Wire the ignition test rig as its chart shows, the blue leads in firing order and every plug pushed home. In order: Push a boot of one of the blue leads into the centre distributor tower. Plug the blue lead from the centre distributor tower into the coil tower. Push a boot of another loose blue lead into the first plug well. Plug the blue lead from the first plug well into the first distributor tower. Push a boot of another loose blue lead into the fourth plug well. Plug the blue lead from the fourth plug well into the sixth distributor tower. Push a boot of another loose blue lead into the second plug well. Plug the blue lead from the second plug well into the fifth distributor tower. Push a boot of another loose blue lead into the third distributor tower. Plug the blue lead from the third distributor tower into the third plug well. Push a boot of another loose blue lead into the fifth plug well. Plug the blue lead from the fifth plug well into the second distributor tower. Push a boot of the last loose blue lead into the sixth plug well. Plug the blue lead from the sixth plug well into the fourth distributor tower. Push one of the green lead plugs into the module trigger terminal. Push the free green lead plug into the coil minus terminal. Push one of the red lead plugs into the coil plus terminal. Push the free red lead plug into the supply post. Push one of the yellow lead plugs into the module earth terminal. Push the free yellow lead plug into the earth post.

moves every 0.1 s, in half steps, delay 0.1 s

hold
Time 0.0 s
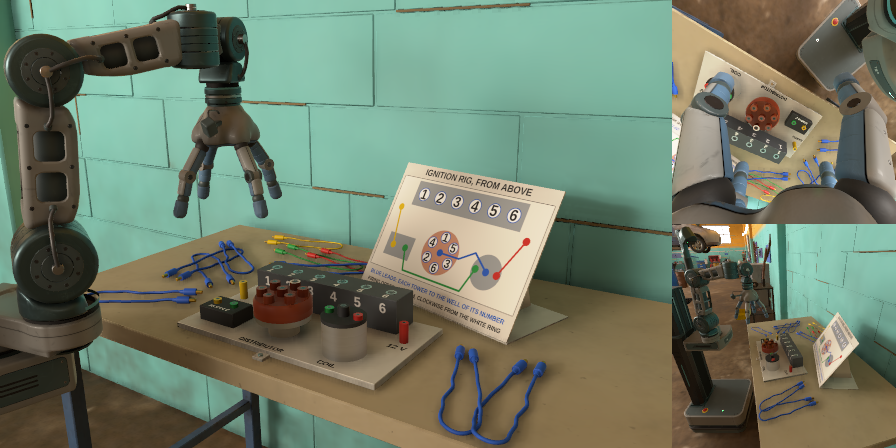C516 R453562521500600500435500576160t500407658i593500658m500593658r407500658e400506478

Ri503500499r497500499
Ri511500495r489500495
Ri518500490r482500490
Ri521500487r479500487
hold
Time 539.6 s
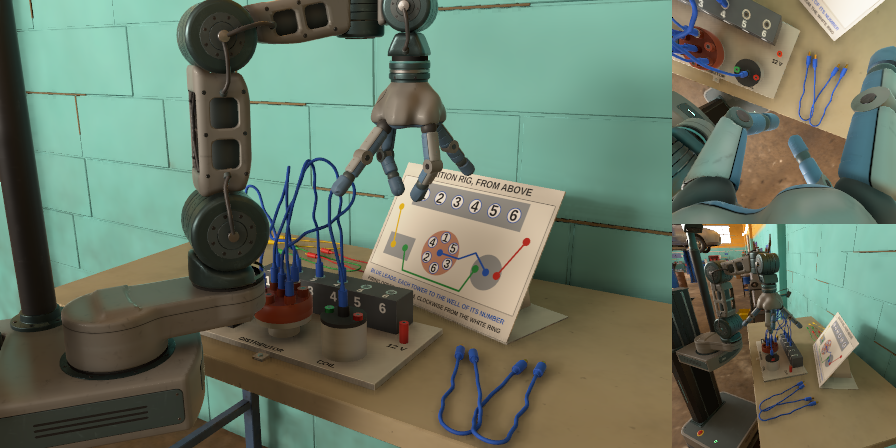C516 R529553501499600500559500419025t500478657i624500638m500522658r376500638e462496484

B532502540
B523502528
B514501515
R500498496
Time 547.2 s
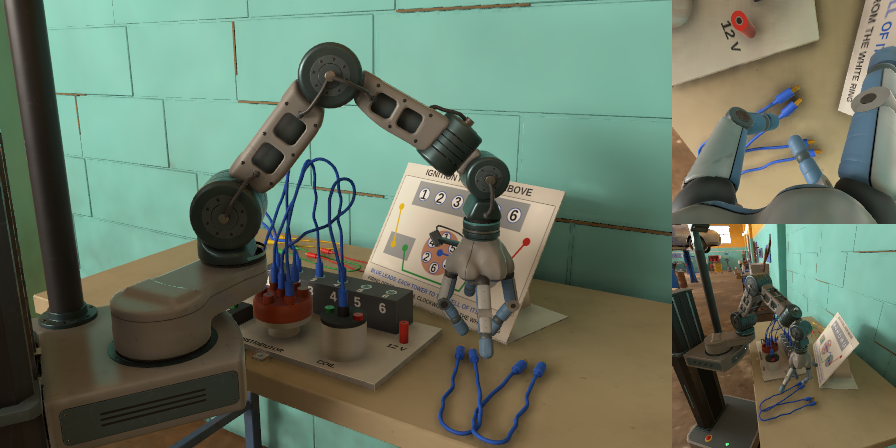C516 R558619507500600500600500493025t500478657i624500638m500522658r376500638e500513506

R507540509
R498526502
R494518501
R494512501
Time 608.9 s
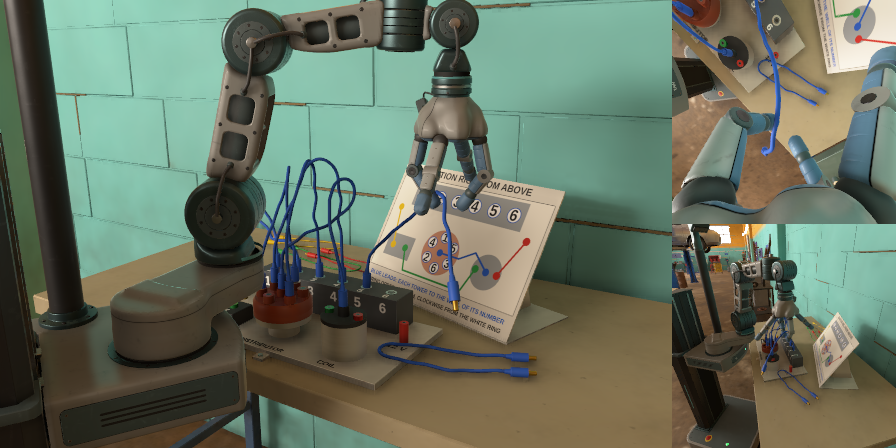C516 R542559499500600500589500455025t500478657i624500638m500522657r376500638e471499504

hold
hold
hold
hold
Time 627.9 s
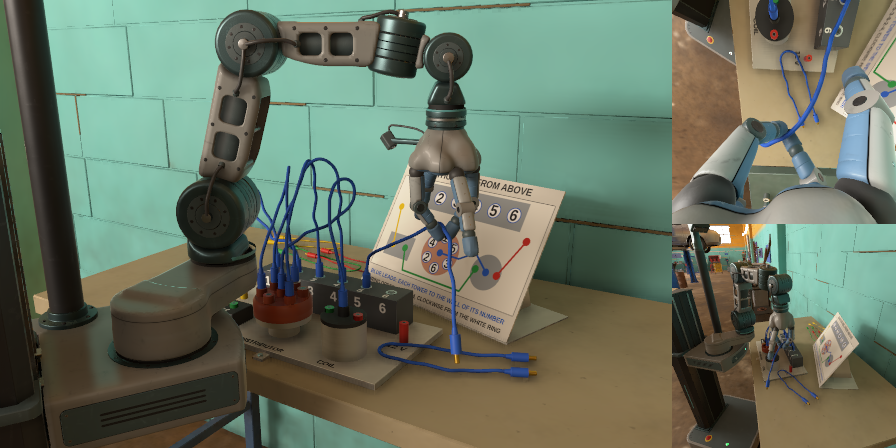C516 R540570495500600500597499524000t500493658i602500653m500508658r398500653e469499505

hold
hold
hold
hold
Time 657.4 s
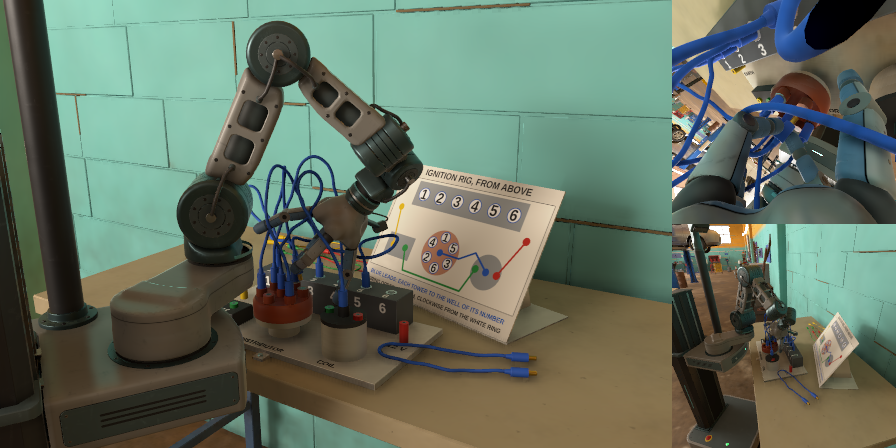C516 R481597536434573516482506402009t500486657i597500656m500514657r403500655e478503509

hold
hold
hold
hold
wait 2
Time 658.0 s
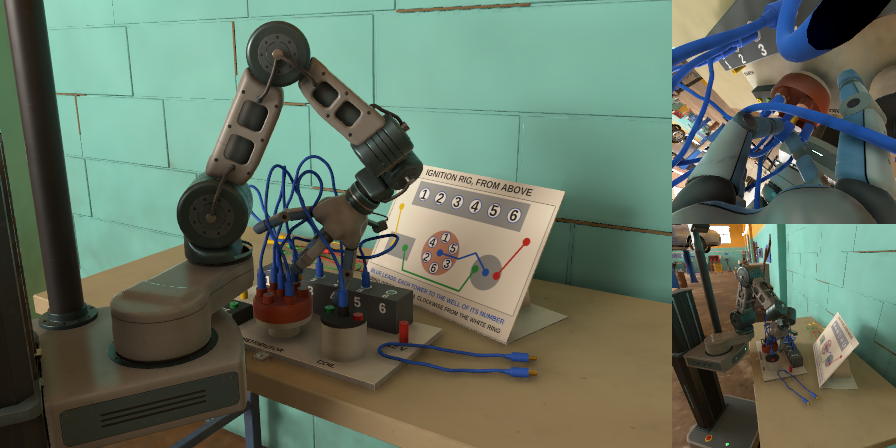C516 R481597536434573516483506402009t500486657i597500656m500514657r403500655e478503509

hold
hold
hold
hold
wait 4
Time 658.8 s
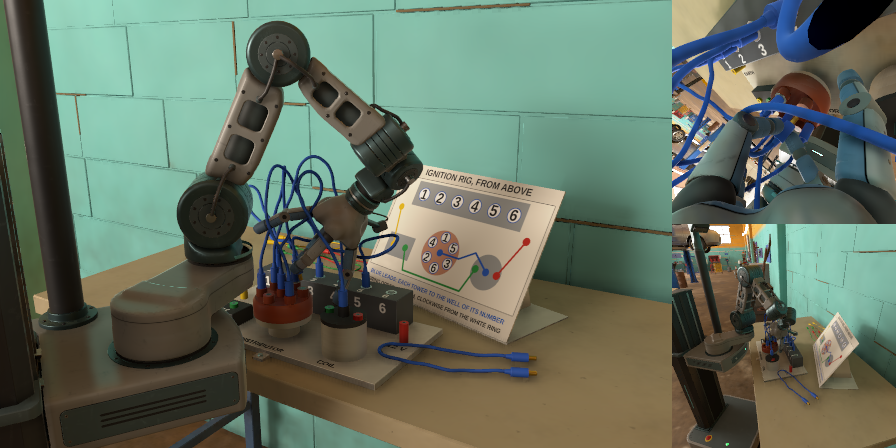C516 R481597536434573516483506402009t500486657i597500656m500514657r403500655e478503509

hold
hold
hold
hold
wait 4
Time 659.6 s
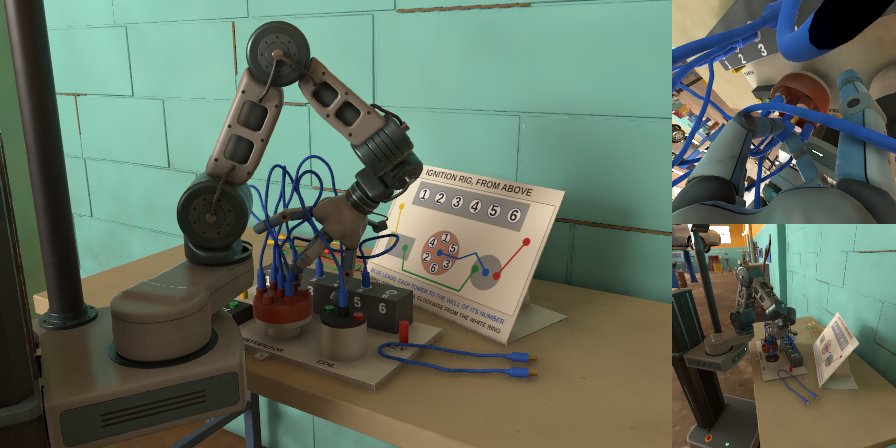C516 R481597536434573516483506402009t500486657i597500656m500514657r403500655e478503509

hold
hold
hold
hold
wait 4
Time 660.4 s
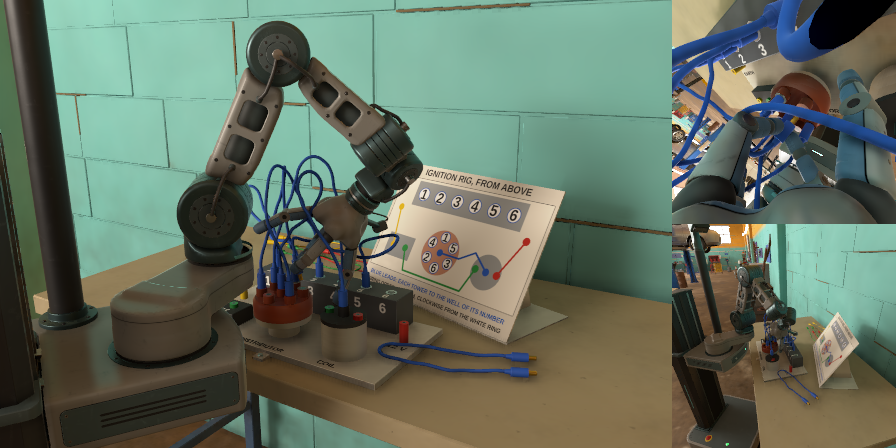C516 R481597536434573516483506402009t500486657i597500656m500514657r403500655e478503509

hold
hold
hold
hold
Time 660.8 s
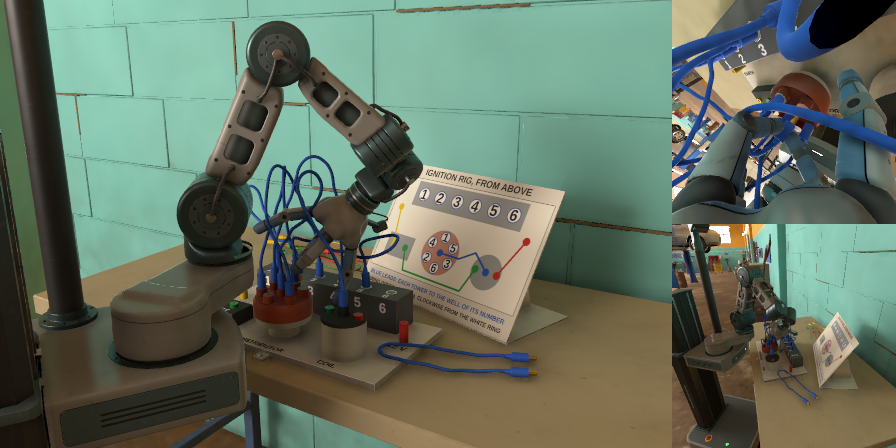C516 R481597536434573516482506402009t500486657i597500656m500514657r403500655e478503509

hold
hold
hold
hold
hold
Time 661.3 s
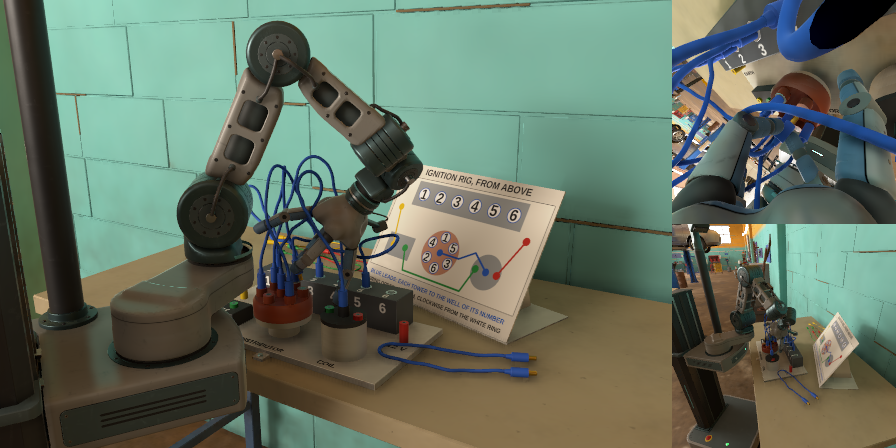C516 R481597536434573516482506402009t500486657i597500656m500515657r403500655e478503509

hold
hold
hold
hold
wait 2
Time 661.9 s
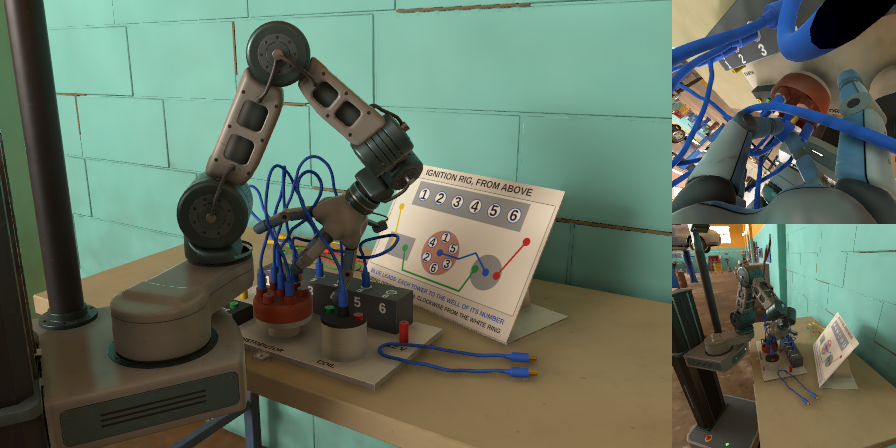C516 R481597536434573516483506402009t500486657i597500656m500515657r403500655e478503509

hold
hold
hold
hold
hold
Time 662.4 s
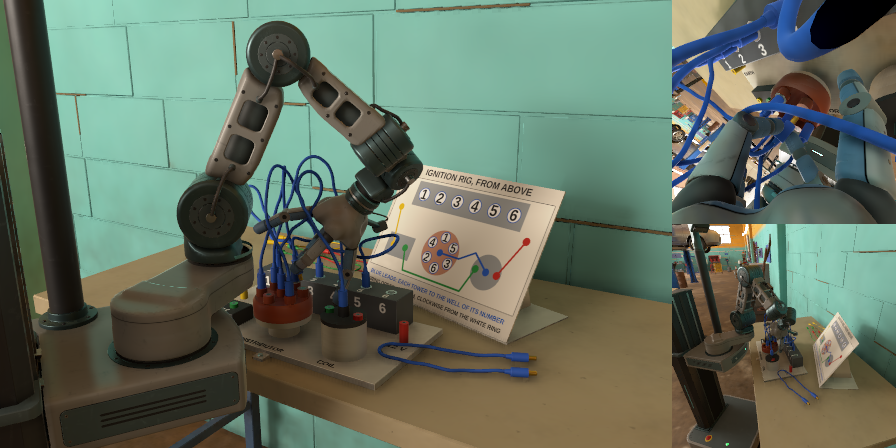C516 R481597536434573516483506402009t500486657i597500656m500515657r403500655e478503509

hold
hold
hold
hold
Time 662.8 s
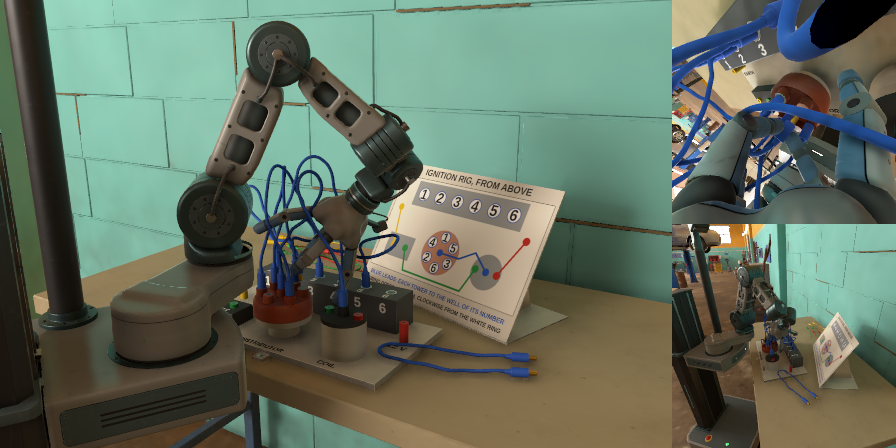C516 R481597536434573516483506402009t500486657i597500656m500515657r403500655e478503509

hold
hold
hold
hold
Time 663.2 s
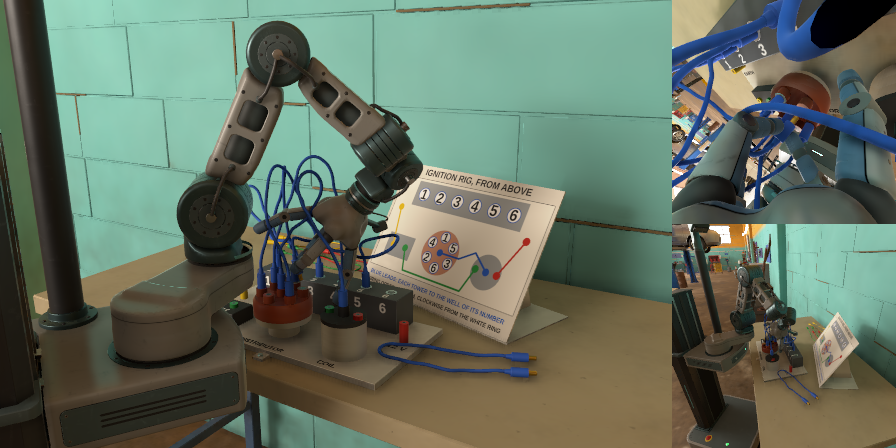C516 R481597536434573516483506402009t500486657i597500656m500515657r403500655e478503509

hold
hold
hold
hold
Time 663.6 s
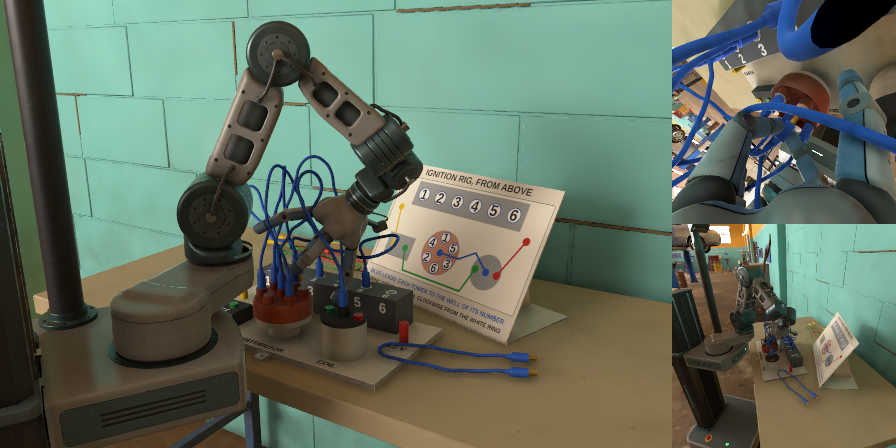C516 R481597536434573516483506402009t500486657i597500656m500515657r403500655e478503509

hold
hold
hold
hold
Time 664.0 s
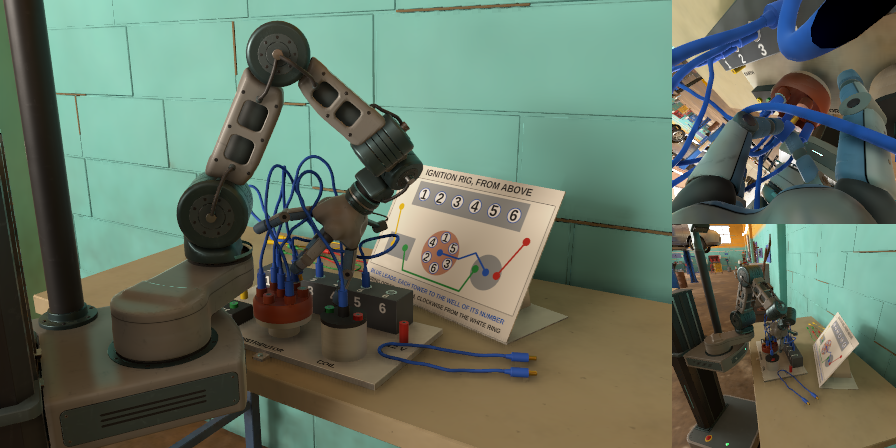C516 R481597536434573516483506402009t500486657i597500656m500515657r403500655e478503509

hold
hold
hold
hold
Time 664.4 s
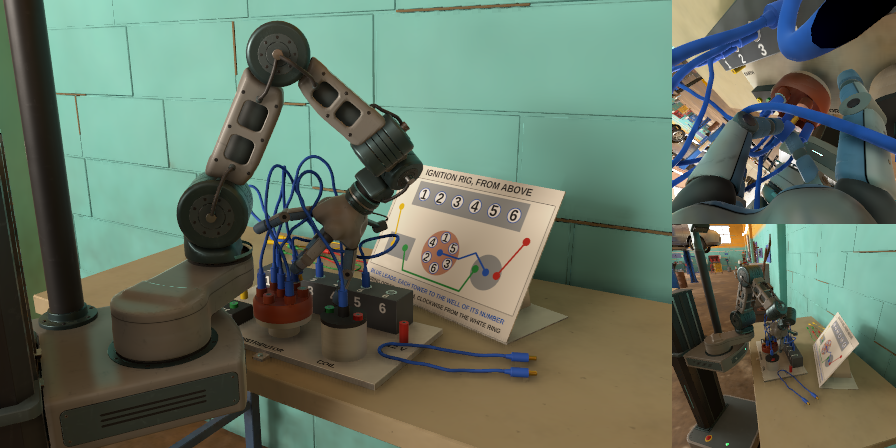C516 R481597536434573516483506402009t500486657i597500656m500515657r403500655e478503509

hold
R500510500498498500500
R498520500496498502500
R498522500
R498520500496498498500
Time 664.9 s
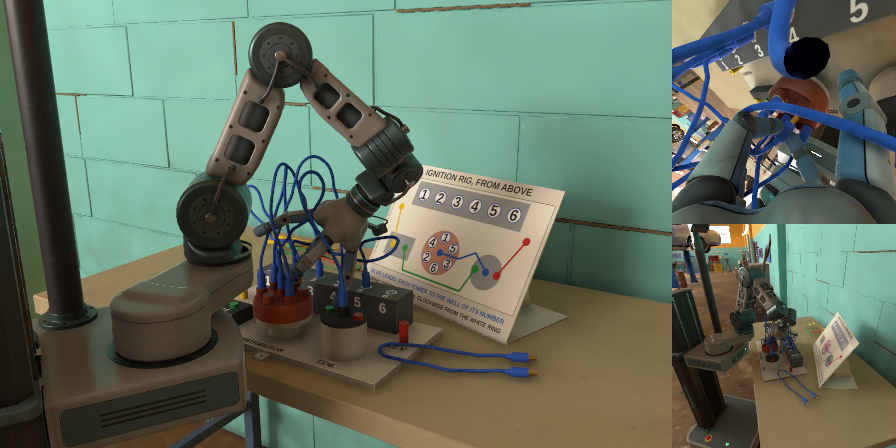C516 R480599536433573514483504402009t500486657i597500656m500515657r403500655e479504510

R502512500497500492500
R508508501497500488500
R510510499498500482500
R512510499496502477500
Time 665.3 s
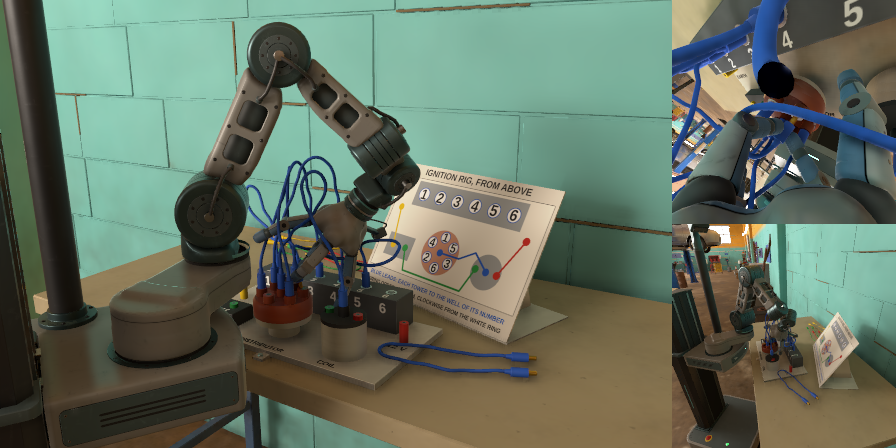C516 R481601536437576513484503401009t500487656i597500656m500515657r403500655e475503511

hold
R502504500499500494500
hold
hold
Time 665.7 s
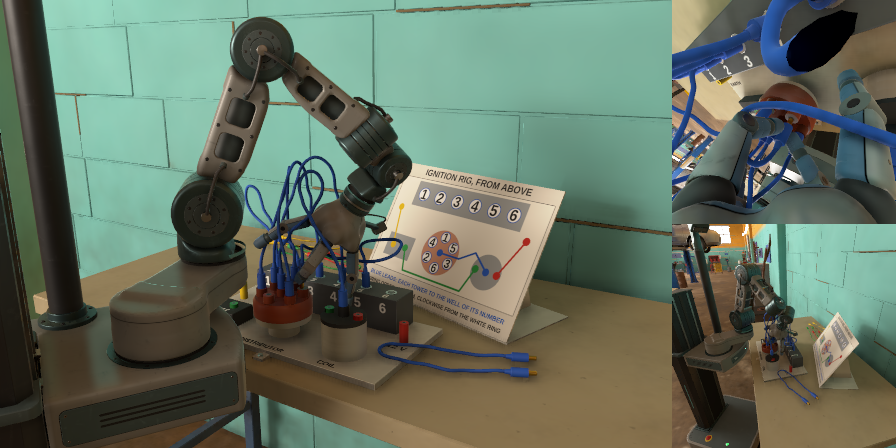C516 R483602535443581513484504401009t500487656i597500656m500515657r402500655e471501511

hold
R502504500498500498500
hold
hold
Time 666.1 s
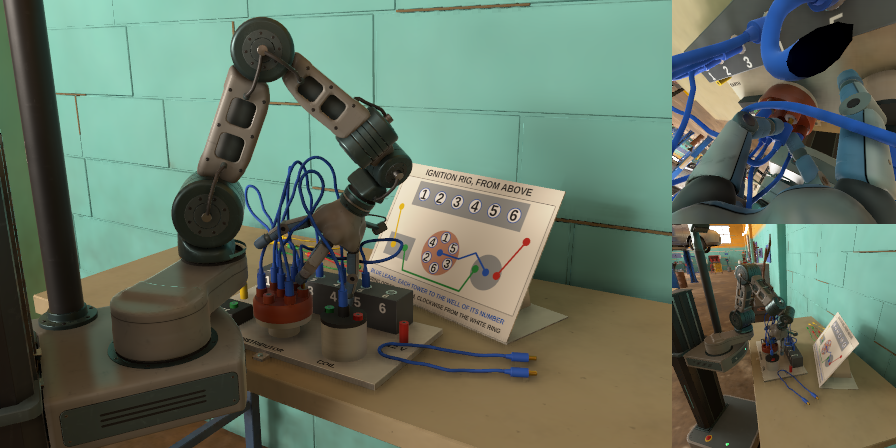C516 R483602535443581512484503401009t500487656i597500656m500515657r402500655e471501512

hold
hold
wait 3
R502510500t500519488m500469479r501500501
R502516500t500521487m500467477
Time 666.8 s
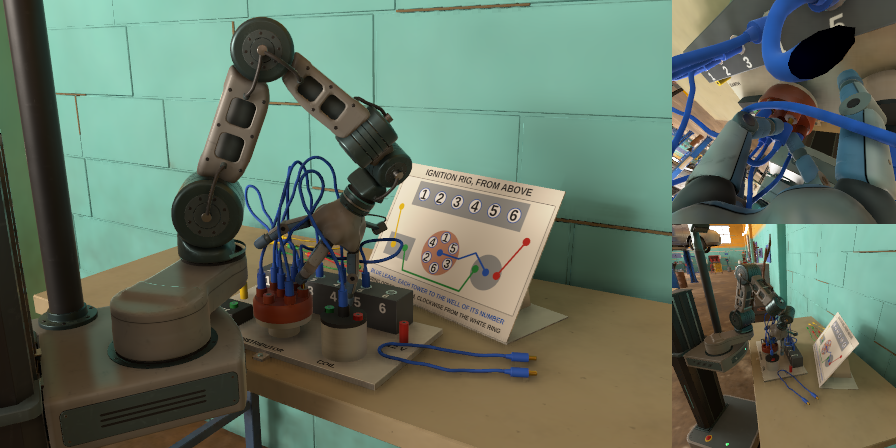C516 R482602536443581512484503401009t500487656i597500656m500514657r402500655e471501512

R502522498
R502524498m500467476
R502520500
R502522500
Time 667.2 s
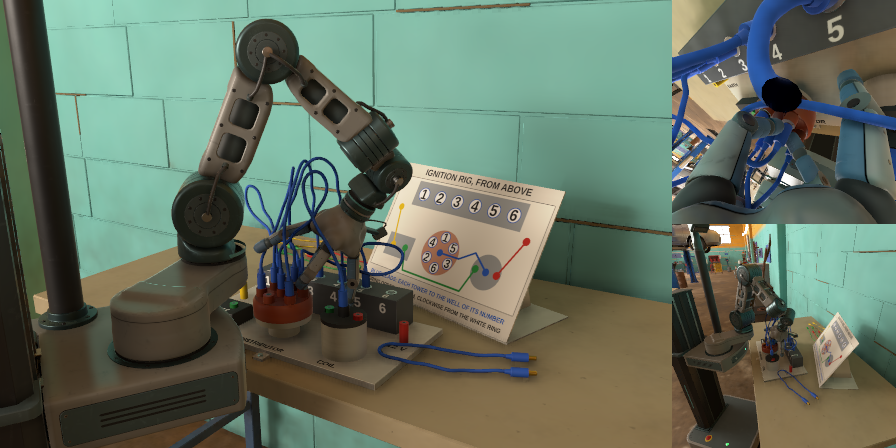C516 R483605536443581512484503401009t500487656i597500656m500514657r400500654e473502512

hold
R502516498
hold
hold
R502506500
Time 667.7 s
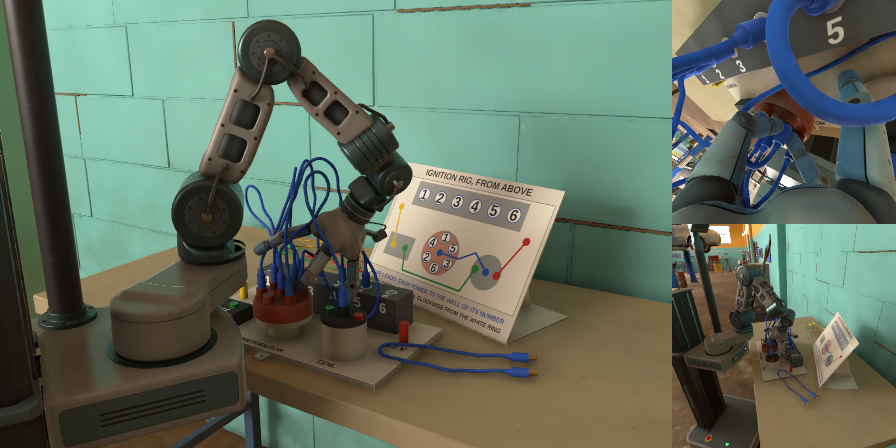C516 R482605535443581512484504401008t500486656i597500656m500514656r400500654e474502512

R502500500i501500499m500469478r503500501
R502500500t500515491i507500496m500477485r496500498
Rt500502498i515500491m500494495r486500491
Rt500493501i519500488m500506500r480500487
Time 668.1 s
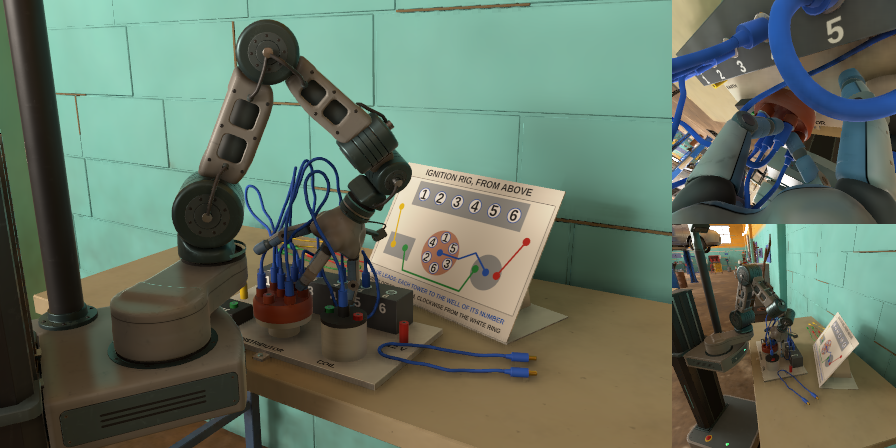C516 R482605536443581512484503401010t500486656i603500653m500515657r396500652e473502512

Rt500492502i518500488m500508501r481500487
Rt500492502i515500489m500508502r483500486
Rt500493501r488500489
Rm500502501r491500491
